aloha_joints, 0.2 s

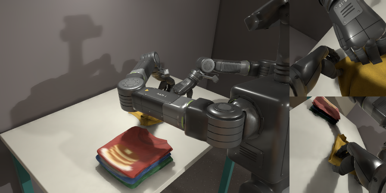R joints 86 30 -78 100 94 -56 -23, 467 23 28, 0 10 -99, 5 99 10, 36, tips 15 21 124, 21 72 125, 4 72 126, -13 72 122, -28 75 110. L joints 93 21 -82 68 105 -68 -44, 585 25 28, 0 7 -100, -6 100 7, 35, tips 15 -22 124, 21 -72 125, 4 -72 125, -13 -73 122, -28 -74 110. Torso joints 179. Base. Camera -300 686 629, 75 -46 -48, -51 -86 3
[1.631, 0.368, -1.434, 1.192, 1.827, -1.188, -0.767, 0.37, 0.015, -0.022, 0.124, 0.021, -0.072, 0.125, 0.004, -0.072, 0.125, -0.013, -0.073, 0.122, -0.028, -0.074, 0.110, 1.493, 0.531, -1.363, 1.751, 1.647, -0.985, -0.398, 0.37, 0.015, 0.021, 0.124, 0.021, 0.072, 0.125, 0.004, 0.072, 0.126, -0.013, 0.072, 0.122, -0.028, 0.075, 0.110, 0.179, 0.000, 0.000, 0.000]

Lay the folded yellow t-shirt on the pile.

[1.619, 0.369, -1.436, 1.192, 1.821, -1.178, -0.772, 0.37, 0.015, -0.022, 0.124, 0.021, -0.072, 0.125, 0.004, -0.072, 0.125, -0.013, -0.073, 0.122, -0.028, -0.075, 0.109, 1.496, 0.533, -1.387, 1.746, 1.650, -0.963, -0.409, 0.37, 0.015, 0.021, 0.124, 0.021, 0.073, 0.125, 0.004, 0.071, 0.125, -0.013, 0.072, 0.122, -0.028, 0.075, 0.110, 0.179, 0.000, 0.000, 0.000]
